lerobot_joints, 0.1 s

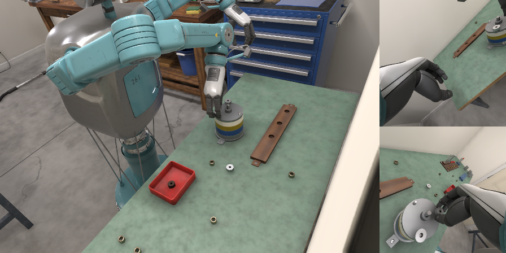R joints 126 6 -116 90 106 -104 162, 488 -107 105, 0 0 -100, 3 -100 0, 14, tips 14 32 124, 25 61 126, 6 61 125. L joints 120 66 -91 129 78 -74 52, 471 231 169, 0 0 -100, -97 25 0, 30, tips 15 -24 125, 23 -70 126, 6 -69 125. Torso joints 235. Base. Camera 722 -700 606, -38 66 -65, 91 39 -14
{"right_j1.pos": 126.2, "right_j2.pos": 6.3, "right_j3.pos": -116.5, "right_j4.pos": 90.2, "right_j5.pos": 105.6, "right_j6.pos": -103.9, "right_j7.pos": 161.8, "right_grip.pos": 15, "right_thumb_x.pos": 13.9, "right_thumb_y.pos": 32.2, "right_thumb_z.pos": 124.0, "right_index_x.pos": 24.7, "right_index_y.pos": 61.0, "right_index_z.pos": 125.6, "right_middle_x.pos": 5.7, "right_middle_y.pos": 61.5, "right_middle_z.pos": 124.9, "left_j1.pos": 119.7, "left_j2.pos": 66.4, "left_j3.pos": -90.9, "left_j4.pos": 129.3, "left_j5.pos": 77.8, "left_j6.pos": -73.9, "left_j7.pos": 51.8, "left_grip.pos": 31, "left_thumb_x.pos": 14.7, "left_thumb_y.pos": -24.4, "left_thumb_z.pos": 124.6, "left_index_x.pos": 23.4, "left_index_y.pos": -69.5, "left_index_z.pos": 125.5, "left_middle_x.pos": 6.2, "left_middle_y.pos": -69.1, "left_middle_z.pos": 125.2, "t1.pos": 234.8, "forward.pos": 0.0, "left.pos": 0.0, "turn_left.pos": 0.0}

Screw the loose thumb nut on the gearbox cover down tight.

{"right_j1.pos": 126.2, "right_j2.pos": 4.4, "right_j3.pos": -118.3, "right_j4.pos": 84.7, "right_j5.pos": 111.7, "right_j6.pos": -105.1, "right_j7.pos": 167.9, "right_grip.pos": 1, "right_thumb_x.pos": 14.4, "right_thumb_y.pos": 33.1, "right_thumb_z.pos": 123.5, "right_index_x.pos": 24.1, "right_index_y.pos": 60.5, "right_index_z.pos": 125.0, "right_middle_x.pos": 5.7, "right_middle_y.pos": 61.4, "right_middle_z.pos": 124.4, "left_j1.pos": 119.8, "left_j2.pos": 66.5, "left_j3.pos": -90.8, "left_j4.pos": 129.3, "left_j5.pos": 77.9, "left_j6.pos": -73.9, "left_j7.pos": 51.8, "left_grip.pos": 32, "left_thumb_x.pos": 14.9, "left_thumb_y.pos": -24.5, "left_thumb_z.pos": 124.7, "left_index_x.pos": 23.4, "left_index_y.pos": -69.6, "left_index_z.pos": 125.5, "left_middle_x.pos": 6.1, "left_middle_y.pos": -69.6, "left_middle_z.pos": 125.2, "t1.pos": 234.4, "forward.pos": -0.2, "left.pos": -0.2, "turn_left.pos": 0.0}
